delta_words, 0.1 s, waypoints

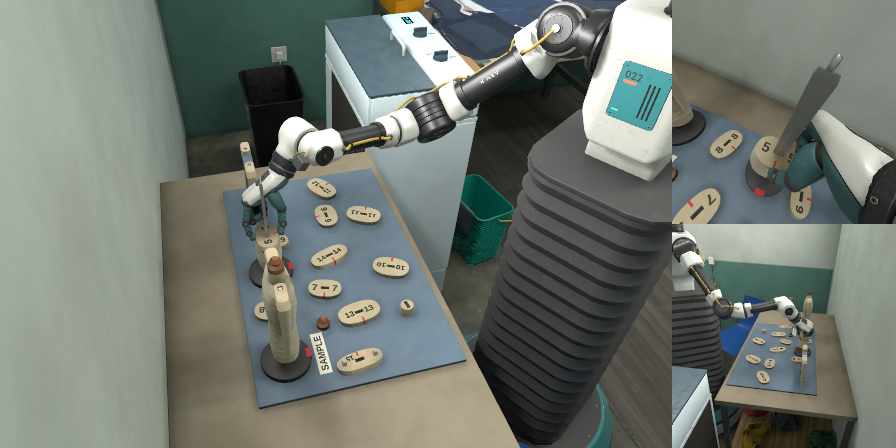R -155 842 882, 10 94 -33, -96 1 -26, 30, tips 16 16 124, 15 77 126, 6 45 63, -10 43 56, -22 42 51. Base. Camera 979, 0 68 73, 100 0 0

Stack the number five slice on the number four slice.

R down 5 near 1 tipaway 0 close 15t501515498i501485498m500499501r500500500l501499501 B500500500
